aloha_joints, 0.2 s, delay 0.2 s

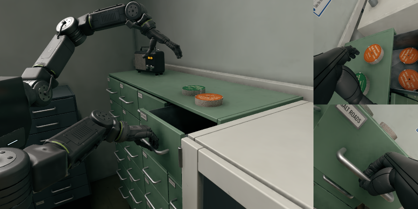R joints 83 -3 -94 93 -154 54 -108, 480 251 62, 28 29 -92, 65 65 40, 0, tips 13 39 102, 18 45 104, 3 40 105, -10 47 101, -23 53 92. L joints 2 131 5 87 134 -61 -5, 478 445 331, -1 0 -100, -100 8 1, 81, tips 13 31 89, 18 -110 90, 3 -111 91, -11 -111 87, -26 -104 72. Torso joints 868. Camera 711 -360 414, -29 91 -30, 96 29 -5
[0.033, 2.287, 0.080, 1.511, 2.334, -1.068, -0.084, 1.00, 0.013, 0.031, 0.089, 0.018, -0.110, 0.090, 0.003, -0.111, 0.091, -0.011, -0.111, 0.087, -0.026, -0.104, 0.072, 1.441, -0.046, -1.645, 1.617, -2.686, 0.947, -1.889, 0.00, 0.013, 0.039, 0.102, 0.018, 0.045, 0.104, 0.003, 0.040, 0.105, -0.010, 0.047, 0.101, -0.023, 0.053, 0.092, 0.868]

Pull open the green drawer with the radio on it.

[-0.481, 2.334, 0.358, 1.237, 2.380, -0.929, -0.184, 1.00, 0.013, 0.031, 0.089, 0.018, -0.110, 0.090, 0.003, -0.110, 0.090, -0.011, -0.111, 0.087, -0.026, -0.105, 0.069, 1.452, 0.163, -1.638, 2.095, -2.657, 1.214, -1.798, 0.00, 0.020, 0.074, 0.077, 0.016, 0.022, 0.091, 0.005, 0.027, 0.097, -0.010, 0.043, 0.100, -0.022, 0.048, 0.091, 0.868]
